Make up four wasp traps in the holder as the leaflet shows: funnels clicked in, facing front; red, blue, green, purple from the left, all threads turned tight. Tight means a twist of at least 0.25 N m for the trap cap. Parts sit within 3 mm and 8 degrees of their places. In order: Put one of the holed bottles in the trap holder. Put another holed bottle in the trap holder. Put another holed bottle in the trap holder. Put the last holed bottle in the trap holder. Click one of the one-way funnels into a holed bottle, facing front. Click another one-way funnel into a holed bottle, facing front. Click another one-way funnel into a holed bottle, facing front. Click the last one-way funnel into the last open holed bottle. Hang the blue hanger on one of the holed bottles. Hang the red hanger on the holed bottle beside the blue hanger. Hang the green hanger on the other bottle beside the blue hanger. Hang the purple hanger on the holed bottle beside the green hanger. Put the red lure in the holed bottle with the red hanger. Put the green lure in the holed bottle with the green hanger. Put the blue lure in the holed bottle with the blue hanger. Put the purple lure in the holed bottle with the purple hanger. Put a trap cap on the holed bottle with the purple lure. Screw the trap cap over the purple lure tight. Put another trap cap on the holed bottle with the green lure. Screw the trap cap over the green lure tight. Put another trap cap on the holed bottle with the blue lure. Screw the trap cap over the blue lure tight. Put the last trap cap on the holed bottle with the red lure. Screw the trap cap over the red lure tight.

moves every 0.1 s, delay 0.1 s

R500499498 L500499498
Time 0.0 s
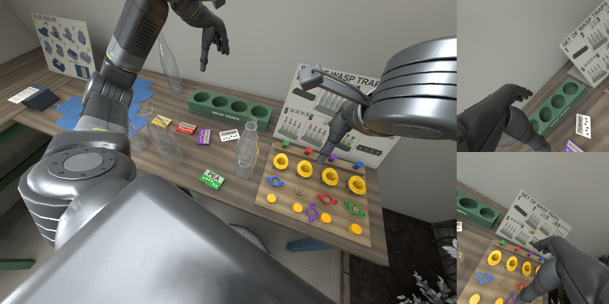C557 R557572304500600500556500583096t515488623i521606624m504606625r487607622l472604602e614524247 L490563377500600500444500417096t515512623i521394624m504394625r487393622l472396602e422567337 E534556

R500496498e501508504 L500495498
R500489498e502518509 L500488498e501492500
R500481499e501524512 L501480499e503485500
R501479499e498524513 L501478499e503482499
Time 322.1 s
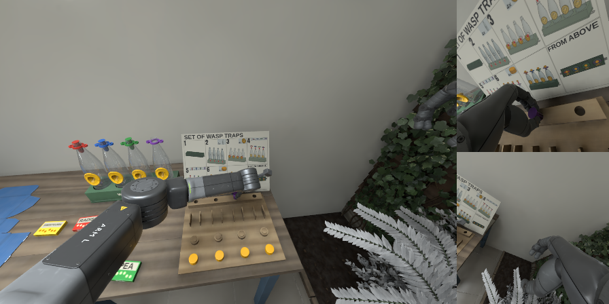C537 R611541323500600500508500600052t515513624i524580625m507580625r490540566l479539559e635544247 L508646367500600500546500411009t515464623i523441625m506440625r490460558l479459553e450581309 E500536

L495457500r499499499l500499499
L490450501
L483446503e482470507
L477443505r500498499
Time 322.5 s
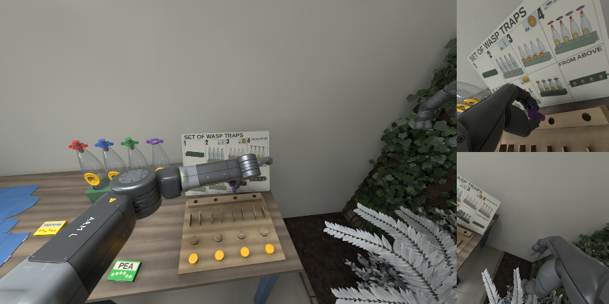C537 R610541323500600500508500600052t515513624i524580625m507580625r490540566l479539559e635544247 L506630368500600500546500411009t515464623i523441625m506440625r490459557l478458551e446575311 E500536

L474442506
L474441506
L474441505
L474441505e484468500
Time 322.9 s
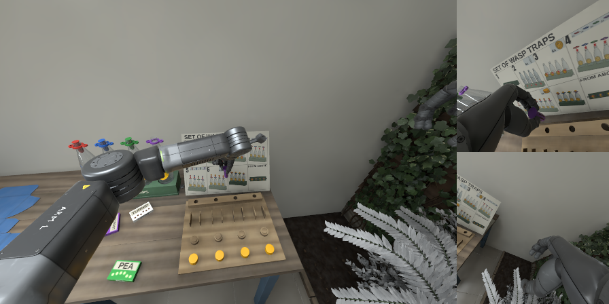C537 R611540323500600500508500600052t515513624i524580625m507580625r490540566l479539559e636544247 L497608370500600500546500411009t515464623i523441625m506440625r490457556l478458551e438564312 E500536

L474442505e483467498
L474441506
L474443505
L473441506
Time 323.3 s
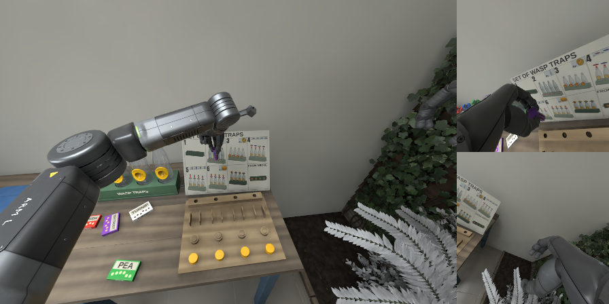C537 R611540322500600500508500600052t515513624i524580625m507580625r490540566l479539559e636544247 L488585372500600500546500411009t515464623i523441625m506440625r490457556l478458551e431551311 E500536

L470443506
L464451508e484474492
L455461510
L446474513
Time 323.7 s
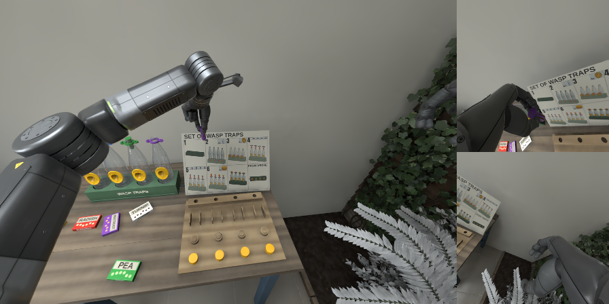C537 R611540323500600500508500600052t515513624i524580625m507580625r490540566l479539559e636544247 L476566375500600500546500411009t515464623i523441625m506440625r490457556l478458551e426542309 E500536

L440488514
L438497515500500500500
L438503515
L439506515e472506489
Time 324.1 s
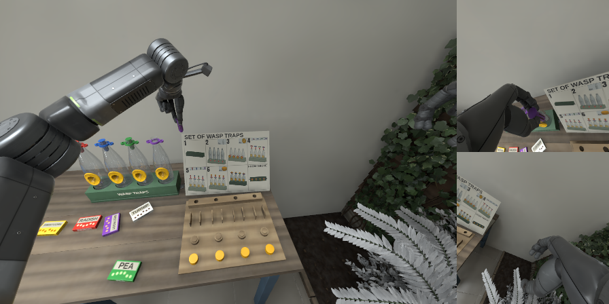C537 R611540323500600500508500600052t515513624i524580625m507580625r490540566l479539559e636544247 L454562381500600500546500411009t515464623i523441625m506440625r490457556l478458551e415540305 E500536

L439509514e473506488
L440511514e475506487
L439514514
L447511512
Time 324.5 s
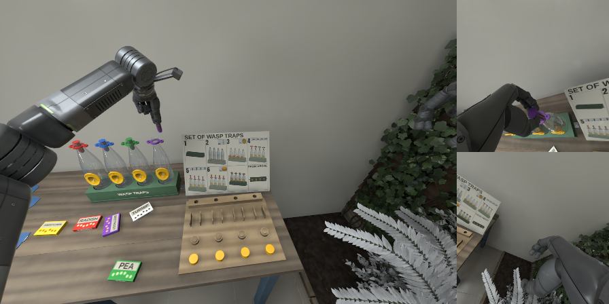C537 R611541323500600500508500600052t515513624i524580625m507580625r490540566l479539559e636544247 L432566387500600500546500411009t515464623i523441625m506440625r490457556l478458551e405543301 E500536

L461508508
L479504504
hold
hold
